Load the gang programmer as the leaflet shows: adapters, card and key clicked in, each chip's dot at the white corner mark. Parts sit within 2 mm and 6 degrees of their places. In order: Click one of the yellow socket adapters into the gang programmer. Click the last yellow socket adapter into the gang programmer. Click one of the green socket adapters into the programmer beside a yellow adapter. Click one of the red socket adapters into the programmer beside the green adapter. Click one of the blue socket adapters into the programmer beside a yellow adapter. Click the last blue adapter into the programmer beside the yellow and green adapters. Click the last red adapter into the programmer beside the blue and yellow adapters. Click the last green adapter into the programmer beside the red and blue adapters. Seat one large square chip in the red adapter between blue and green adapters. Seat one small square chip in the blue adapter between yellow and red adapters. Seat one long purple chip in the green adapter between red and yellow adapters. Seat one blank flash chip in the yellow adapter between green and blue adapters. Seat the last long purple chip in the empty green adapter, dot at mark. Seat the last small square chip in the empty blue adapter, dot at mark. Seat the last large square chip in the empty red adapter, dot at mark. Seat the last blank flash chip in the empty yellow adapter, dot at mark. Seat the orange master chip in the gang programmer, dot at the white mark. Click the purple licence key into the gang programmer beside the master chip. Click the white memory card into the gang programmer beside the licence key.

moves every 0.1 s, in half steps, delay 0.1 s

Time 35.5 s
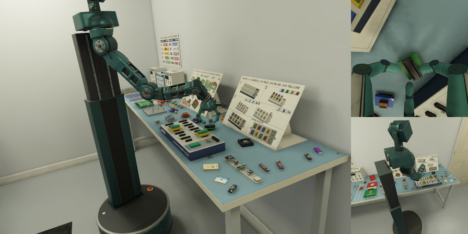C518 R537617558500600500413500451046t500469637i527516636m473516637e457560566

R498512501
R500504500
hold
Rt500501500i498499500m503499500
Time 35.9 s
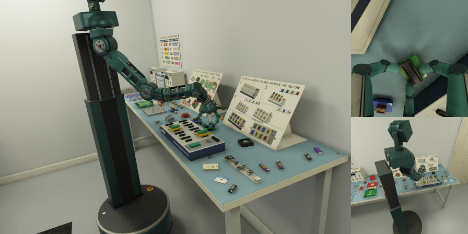C518 R536620558500600500413500451046t500469637i527516636m473516637e457560566

Rt500507500i496498500m504497500
Rt500509500
Rt500505500i496498500m504497500
Rt500503500i496498500m504497500
Rt500502500i496498500m504498500
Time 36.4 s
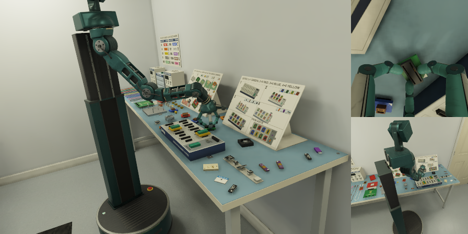C518 R536620558500600500413500451035t500476637i523513636m477513637e457560566

Rt500499499i498499499m501499499
Rt500500499i497498498m502499498
hold
Rt500503499i496498498m504498498
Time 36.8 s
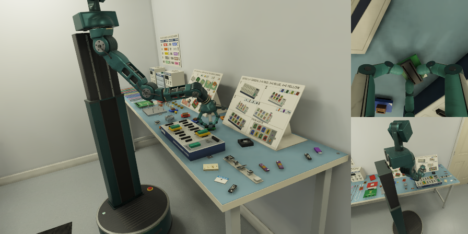C518 R536620558500600500413500451032t500476636i522513636m479512636e457560566

hold
Rt500502499
hold
R500498500
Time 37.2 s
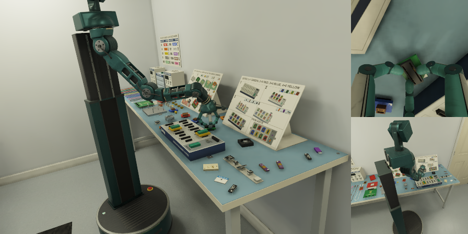C518 R536620558500600500413500451030t500477636i522513636m480511636e457560566

R500486500
R500468500
R500440500
R501414496498498501500
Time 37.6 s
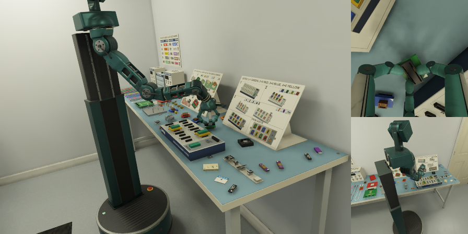C518 R536615558500600500413500451030t500477636i522513636m480511636e457560566

R503400473487492498500
R507402447475482496500
R505422416460470495500
R504444391447462495500
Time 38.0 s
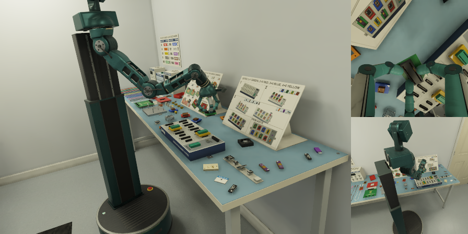C518 R537594549504599487418496443030t500477636i522513636m480511636e460557564

R501454381442458497500
R500456384441456501500
R495458389441454506500
R496458396442450510500
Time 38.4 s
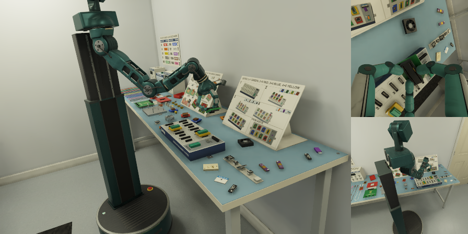C518 R537583522515585449440467427030t500477636i522513636m480511636e461555560

R494460405444450515500
R493462413445450519500
R490468423448448522500
R489474432452448527500
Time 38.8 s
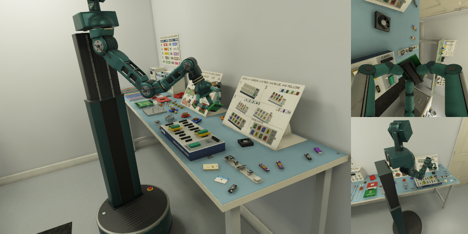C518 R536574501531561427475431432030t500477636i522513636m480511636e460555556

R488480441454448533500
R484488448458446538500
R479498457463446540500
R474506462468448543500
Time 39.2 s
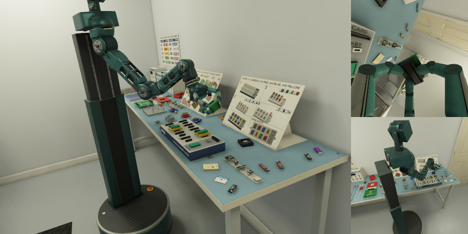C518 R533570488548547425519412457030t500477636i522513636m480511636e457556552

R468514469472448548500
R464524475477448550500
R455534480482448553500
R446542485487448555500
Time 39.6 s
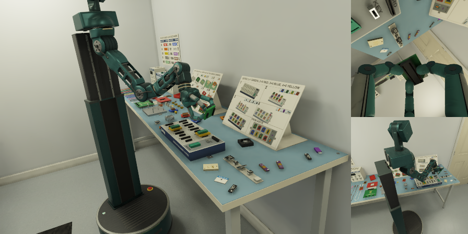C518 R525574482557553438561422490030t500477636i522513636m481511636e453557549

R437548490494450557500
R428554493499452559500
R417558499504454560500
R411560506510456560500
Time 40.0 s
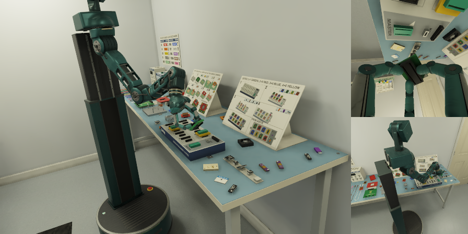C518 R510586480549576457587455521030t500477636i522513636m481511636e449559546

R403562513517458560500
R396564517522460558500
R398566523527466552500
R408564528527472546500
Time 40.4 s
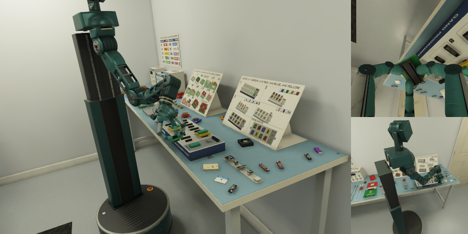C518 R487601484521596482589489545030t500477636i522513636m481511636e444562545

R428560529522482533500
R450554528518492521500
R471540521510498511500
R488526513506502504500
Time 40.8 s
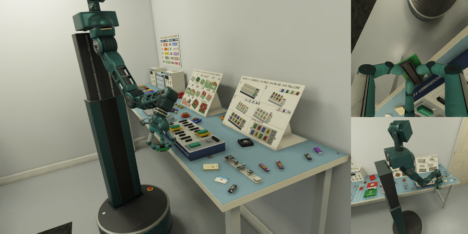C518 R472614491500600499584500554030t500477636i522513636m481511636e440565546

R496512508
hold
hold
hold
R500494500
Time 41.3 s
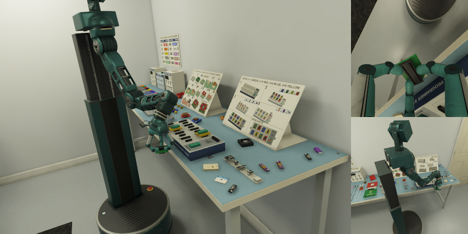C518 R471616493499600501584500554030t500477636i522513636m481511636e439565547

R500484500e502484499
R500470500e502466499
R500456500e502456499
R500448500e501456497
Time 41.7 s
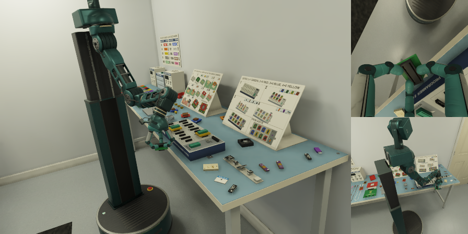C518 R471611493499600501584500553030t500477636i522513636m481511636e439562547

R500450500e501456497
R500452500e502456499
R500456500e502458499
R500460500e502458499
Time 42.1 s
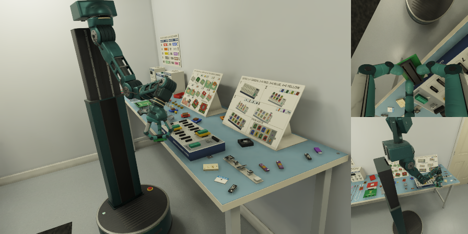C518 R471600493500600500584500553030t500477636i522513636m481511636e439552547

R500462500e500458500
R500464500e500458500
R498474501e500462500
R498488501
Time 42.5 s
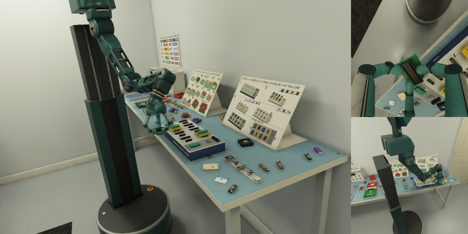C518 R471592493500600500584500554030t500477636i522513636m481511636e439543547

R500498500
hold
hold
hold
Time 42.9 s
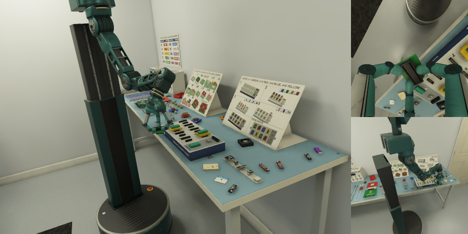C518 R471591493500600501584500554030t500477636i522513636m481511636e439540547

R503498501
R506498506500498500500
R524502521500492500500
R543504538500484500500
R564508562501476502500
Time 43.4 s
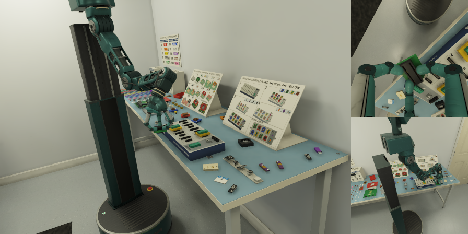C518 R474591495500600500583500556030t500477636i522513636m481511636e440540548

R578516583501470502500
R577526588502470499500
R565536583501472497500
R543542563501480497500
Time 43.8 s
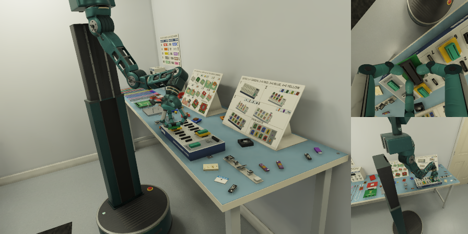C518 R489595511498600501570501572030t500477636i522513636m481511636e446540556

R524542538502488499500
R510534518
R502524506499498498500
R500512500
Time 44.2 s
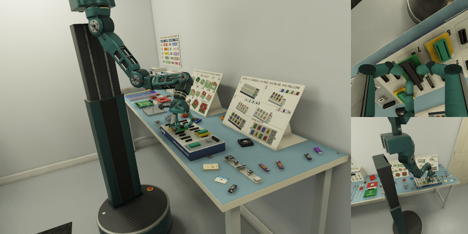C518 R496604520499600501562500579030t500477636i522513636m481511636e448540560

hold
hold
hold
R498500501
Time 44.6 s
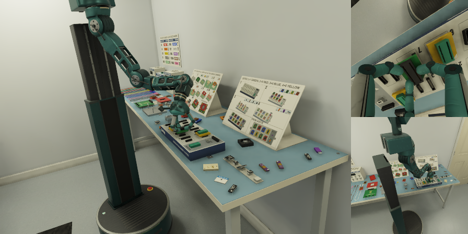C518 R496605520499600501561500579030t500477636i522513636m481511636e448540561

hold
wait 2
R500500500501500502500
R497502499
hold
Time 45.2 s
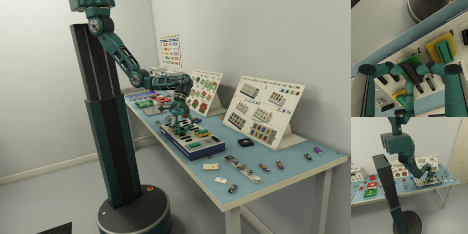C518 R496606520499600501561500579030t500477636i522513636m481511636e448540561

R497502499500502500500
hold
R498502501
R500504500
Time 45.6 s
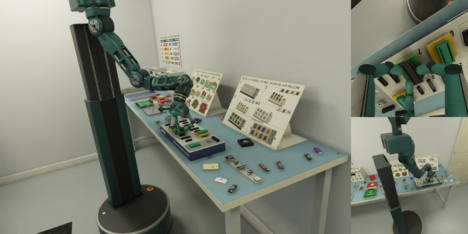C518 R496606520499600501562500578030t500477636i522513636m481511636e448540560

R500506500
R500504500
R501504502
R499508503
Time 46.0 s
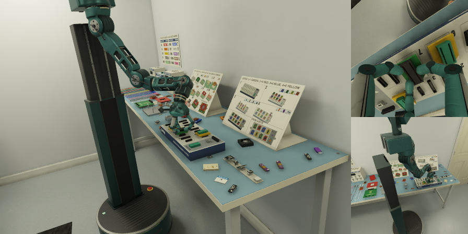C518 R496607520499600501562500578030t500477636i522513636m481511636e448540560

R499510503
R498512501
R497514499
R498518501
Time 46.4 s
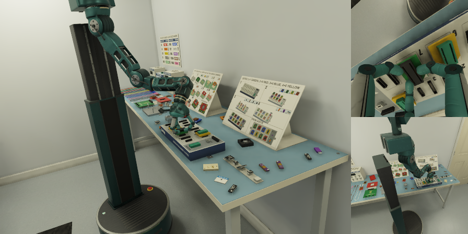C518 R496608520499600501562500578030t500478635i522513635m481511635e448540560

R500522500
R500524500
R499526503
R499524503
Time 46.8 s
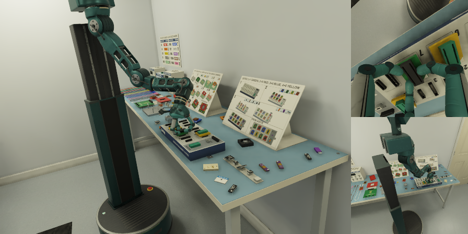C518 R496609520499600501562500578029t500478634i522513634m481511634e449539560

R498526501
R498528501
hold
hold
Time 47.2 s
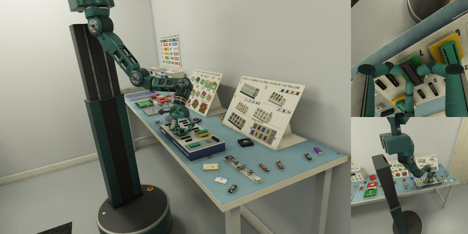C518 R496609520499600500562500578030t500478634i522513634m481511634e449539560

R498518501
R498508501
R498498501
R498492501
R498492501t500499501i498499500m500500501
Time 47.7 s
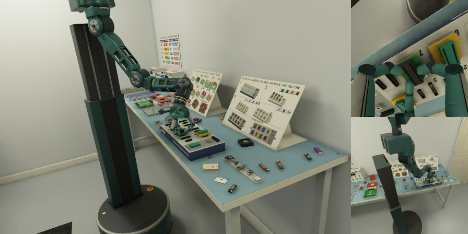C518 R496609520499600501562500578030t500478635i522513635m481511635e448540560

R498494501t500496501i501501500m496502501
Rt500493501i503502500m494503501
Rm494503500
Rt500496500
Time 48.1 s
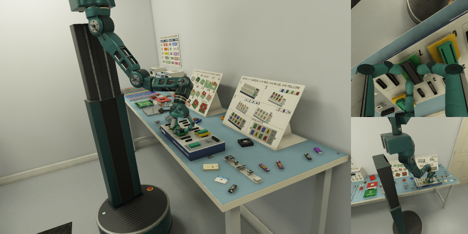C518 R495608520499600501562500578035t500474636i523513636m478513636e448540560

hold
hold
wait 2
R500488500
R503476503500498500500t500498500i503501500m498501500
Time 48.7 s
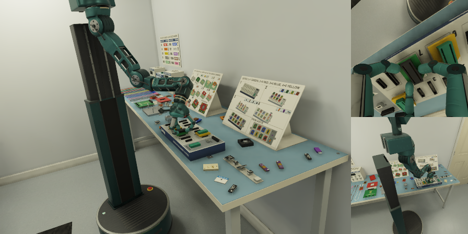C518 R496608520499600501562500578042t500470636i525515636m474515636e448540560

R514468523500492500500t500495504i505503504m495503504
R527464546500482500500i505503504
R540468577500472500500t500497503
R549478604500462500500
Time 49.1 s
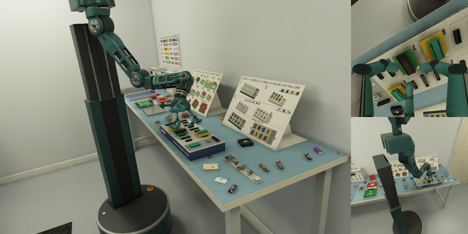C518 R499601525499600501556500583051t500466639i529517639m471517639e448541563

R547488617500458500500
R541492619500458500500
R534496622502458499500
R526500622502458499500
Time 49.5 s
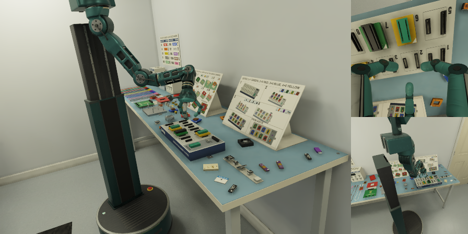C518 R509598550498600500529501596053t500465640i530517640m470518640e450542574

R516504626502458499500
R510506626501460497500
R502508626501460497500
R493512625502458499500
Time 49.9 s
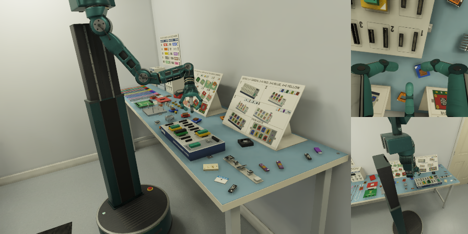C518 R514598577499600499497501600053t500465640i530517640m469518640e449542586

R484518624502458499500
R478524620500460500500
R471530612502462499500
R469536600502466499500
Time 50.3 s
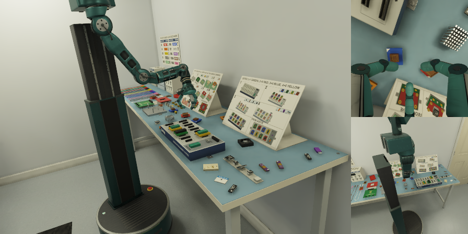C518 R511602605499600499466501594053t500465640i530517640m469518640e445543597

R472544573502474499500
R480546545502484499500
R486538522503492501500
R496524506
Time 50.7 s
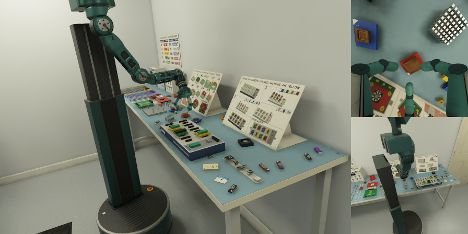C518 R505611622500600499448501585053t500465640i530517640m469518640e441543603

R500510500502500499500
hold
hold
hold
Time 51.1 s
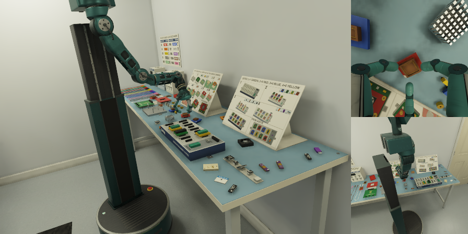C518 R505615623500600500447500585053t500465640i530517640m469518640e441543603

hold
R501510497
R501520497
R499524498
R500522500
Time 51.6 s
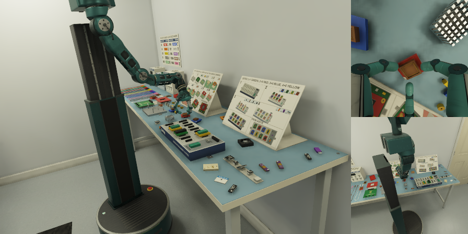C518 R505617622500600500447500585053t500465640i530517640m469518640e442542603

R500514500
hold
hold
Rt500502498i497498497m503498497
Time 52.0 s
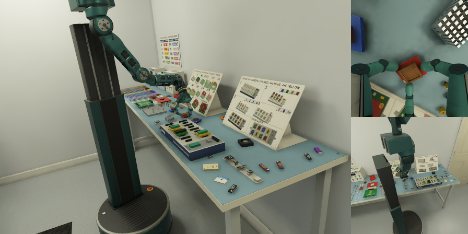C518 R505619622500600500447500585053t500465640i530518640m470517640e443542604

Rt500506496i495497497m505497497
Rt500501499
Ri496498499m499500500
Rt500501500i500500499m501499499
